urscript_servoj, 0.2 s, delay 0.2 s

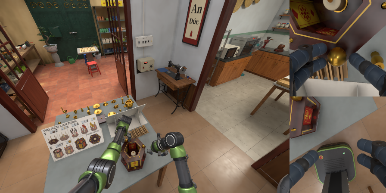R joints -5 -3 122 38 -99 109, 463 -128 1096, 17 -2 -99, -9 -100 0, 53, tips 0 -36 145, 12 35 146, -12 34 146. L joints -15 35 51 -25 -98 -66, 645 88 985, 3 -22 -98, -16 96 -22, 30, tips 0 24 145, 12 -23 147, -12 -23 147. Torso joints 822. Base. Head -6 38. Camera 121 -10 1841, 78 -9 -62, -11 -99 0
servoj([-0.0793, -0.0533, 2.1211, 0.6626, -1.7222, 1.9003]) # right
rq_move(148) # right
set_thumb([0.000, -0.036, 0.145]) # right
set_index([0.012, 0.035, 0.146]) # right
set_middle([-0.012, 0.034, 0.146]) # right
servoj([-0.2619, 0.6175, 0.8857, -0.4344, -1.7026, -1.1595]) # left
rq_move(194) # left
set_thumb([0.000, 0.024, 0.145]) # left
set_index([0.012, -0.023, 0.147]) # left
set_middle([-0.012, -0.023, 0.147]) # left
set_torso([0.822])
set_base([0.000, 0.000, 0.0000])
set_head([-0.1104, 0.6601])

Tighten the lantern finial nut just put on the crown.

rq_move(147) # right
set_index([0.012, 0.035, 0.147]) # right
set_middle([-0.012, 0.035, 0.146]) # right
servoj([-0.2343, 0.6756, 0.7818, -0.0465, -1.9441, -0.1160]) # left
set_middle([-0.012, -0.022, 0.147]) # left
set_base([0.000, 0.000, 0.0001])
